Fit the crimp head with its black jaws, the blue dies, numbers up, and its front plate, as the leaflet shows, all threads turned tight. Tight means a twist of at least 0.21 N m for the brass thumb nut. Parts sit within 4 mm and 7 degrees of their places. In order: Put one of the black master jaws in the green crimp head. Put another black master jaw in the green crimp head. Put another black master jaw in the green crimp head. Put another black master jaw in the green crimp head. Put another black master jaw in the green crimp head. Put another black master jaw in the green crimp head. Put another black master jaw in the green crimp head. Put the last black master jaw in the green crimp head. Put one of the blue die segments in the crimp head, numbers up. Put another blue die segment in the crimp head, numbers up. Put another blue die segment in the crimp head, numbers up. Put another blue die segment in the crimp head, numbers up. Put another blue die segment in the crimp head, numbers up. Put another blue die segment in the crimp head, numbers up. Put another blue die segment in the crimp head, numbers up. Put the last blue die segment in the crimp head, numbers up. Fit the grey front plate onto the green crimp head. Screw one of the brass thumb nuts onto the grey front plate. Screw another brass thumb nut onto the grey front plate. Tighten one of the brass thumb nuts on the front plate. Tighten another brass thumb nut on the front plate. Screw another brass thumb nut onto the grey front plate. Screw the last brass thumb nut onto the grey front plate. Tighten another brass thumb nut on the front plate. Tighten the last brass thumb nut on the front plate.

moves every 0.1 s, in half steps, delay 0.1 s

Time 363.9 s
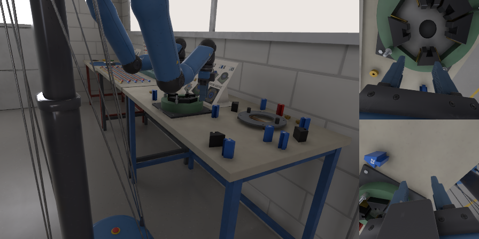C520 R534573513500600502468502405048e492541446 L501574581500600501414500448056e442538531

R561504392501530496500 L542504381498562499500
R563504393501530496500 L542506381498562499500
R563504393501528496500 L541508383500562500500
R563506393499528497500 L541510383500560500500
R563504393498530499500 L542514381498560499500
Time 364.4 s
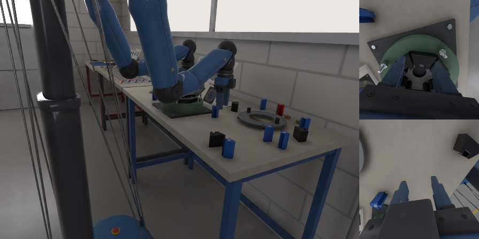C520 R551573483504600504443506418048e491544433 L513575548500600501400500506056e442541518

R563502393498530499500 L544516382498560499500
R562500395498530499500 L544516382498562499500
R558500402498528499500 L543516384498562499500
R552500412498524499500 L542516386498560499500
R541498432497518501500 L540514393498556499500
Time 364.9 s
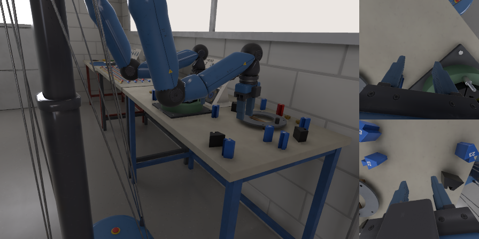C520 R567574455504600503423505436048e496544427 L525580515500600500421500561056e448539509

R527498452497514501500 L536512404500550500500
R515498476 L526510426500538500500
L518508449498526499500
R500500500 L509504474498514499500
hold
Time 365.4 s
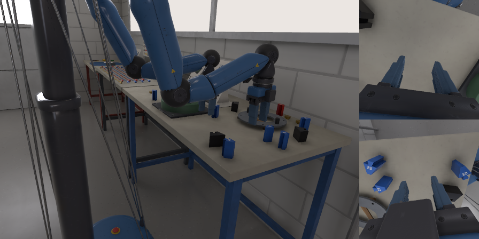C520 R573574447504600501418504443048e498544426 L532583494499600500449499586056e454536502

hold
hold
hold
hold
B499499495
